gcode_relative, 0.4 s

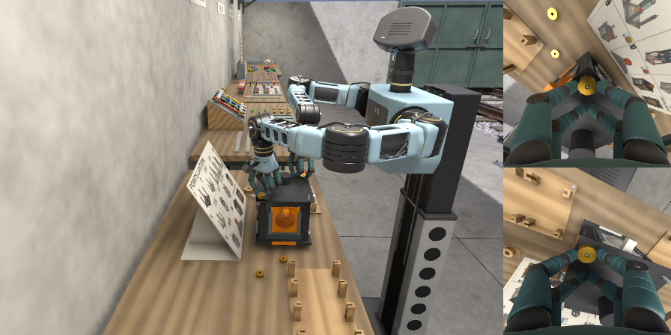R 353 -7 196, 8 2 -100, -38 93 -1, 21, tips 18 -18 131, 19 19 131, -19 7 127, -19 -7 127. L 473 120 196, -5 -6 -100, 75 -66 0, 21, tips 19 19 131, 19 -18 131, -19 -6 127, -19 8 127. Base. Camera 492 1059 676, 2 -92 -39, -100 -2 0

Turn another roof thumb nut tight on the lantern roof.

T1 G91 G1 X-4.9 Y6.2 Z0.9 A0.0 B0.0 C26.0 S27.2
T1 M100 (thumb) 0.0 -4.1 0.3
T1 M100 (index) 0.0 3.3 0.3
T1 M100 (middle) 0.0 6.8 1.4
T1 M100 (ring) 0.0 -6.6 1.4
T2 G91 G1 X8.1 Y-3.7 Z1.5 A0.0 B0.1 C25.9 S29.6
T2 M100 (thumb) 0.1 3.7 0.3
T2 M100 (index) 0.0 -4.6 0.4
T2 M100 (middle) 0.0 -7.6 1.5
T2 M100 (ring) 0.0 6.5 1.4
